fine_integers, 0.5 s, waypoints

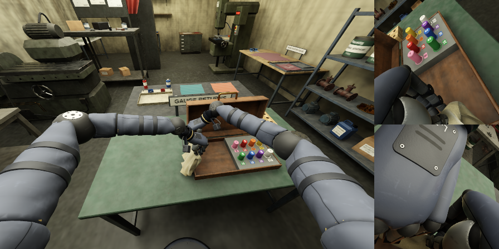R 607 -36 146, 0 0 -100, -5 100 0, 0, tips 15 38 125, 21 51 126, 4 48 126, -13 47 122, -28 49 109. L 511 -61 145, 0 0 -100, -22 97 0, 0, tips 14 -33 125, 21 -49 125, 4 -48 126, -13 -47 122, -28 -49 109. Base. Head 0 42. Camera 134 0 682, 74 0 -67, 0 -100 0
60665,-3649,14645,-787,31394,2,0,1464,3791,12534,2076,5138,12594,371,4799,12578,-1250,4663,12190,-2786,4890,10920,51139,-6131,14520,3516,-31178,-42,0,1438,-3343,12508,2078,-4877,12501,367,-4808,12582,-1275,-4690,12156,-2759,-4890,10925,0,0,0,26,7327

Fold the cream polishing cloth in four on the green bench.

61907,-11766,11255,-795,31414,-31,27,1638,5194,12081,2024,4360,12325,387,4396,12386,-1250,4657,12190,-2779,4886,10920,52389,-14244,11206,3541,-31216,4,0,1636,-4813,12075,2008,-4176,12213,384,-4392,12401,-1269,-4660,12141,-2795,-4947,10921,1,0,1,52,7329
